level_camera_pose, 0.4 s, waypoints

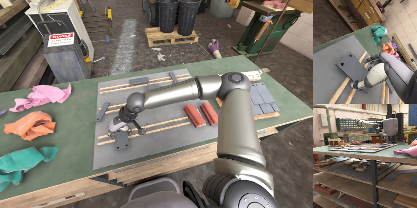R -156 493 211, 0 100 0, -97 0 -24, 45, tips 13 0 104, 13 78 105, 5 36 62, -8 34 55. Base. Head -14 53. Camera 1358, 0 80 61, 100 0 0
R461623303500600500403500476045t500500500i500500500m500500500r500500500 B500500500 E500500

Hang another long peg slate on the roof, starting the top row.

R461627303500600500403500475045
